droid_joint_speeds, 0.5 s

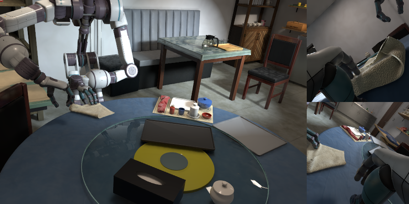R joints 95 60 -87 79 129 -59 -77, 742 -350 140, 3 14 -99, 20 97 15, 36, tips 21 30 153, 30 86 154, 6 86 154. L joints 43 13 -84 102 -62 -96 89, 523 -129 -11, 70 15 -70, -68 -15 -72, 64, tips 21 -16 153, 30 -100 154, 6 -100 154. Torso joints 483. Base. Camera 2048 -608 794, -76 48 -43, 49 86 9

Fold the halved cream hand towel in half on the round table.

[0.00, 0.00, 0.00, 0.00, 0.00, 0.00, 0.00, 0.70, 0.000, 0.000, 0.000, 0.000, 0.000, 0.000, 0.000, 0.000, 0.000, 0.01, 0.01, 0.03, -0.01, 0.02, 0.03, 0.01, 0.46, 0.000, 0.000, 0.000, 0.000, 0.000, 0.000, 0.002, 0.000, 0.000, 0.000, 0.000, 0.000, 0.000]
